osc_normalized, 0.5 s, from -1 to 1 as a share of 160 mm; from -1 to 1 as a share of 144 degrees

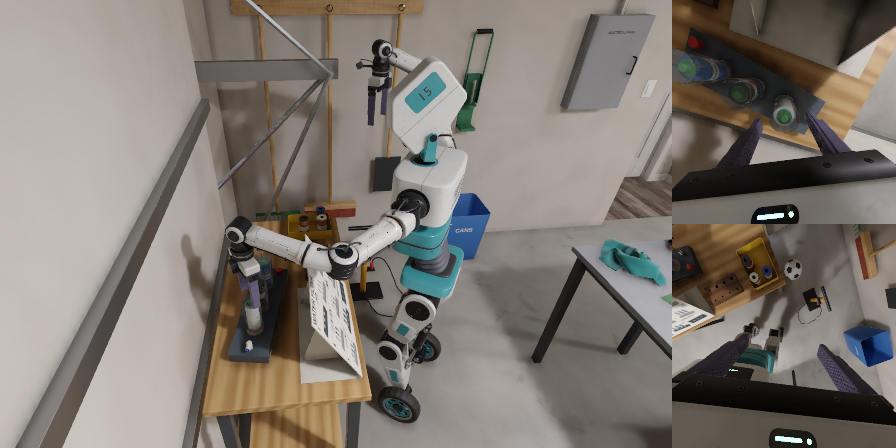R 329 -188 541, 0 0 -100, 0 -100 0, 128. L 424 610 196, 0 0 -100, -87 50 0, 82. Base. Camera -220 1298 1105, 36 -74 -57, -89 -45 1

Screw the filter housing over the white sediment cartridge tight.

[0.000, 0.000, 0.000, 0.000, 0.000, 0.000, -1.00, -0.210, -0.205, 0.432, 0.003, 0.000, 0.000, -0.28, 0.000, 0.000, 0.000]
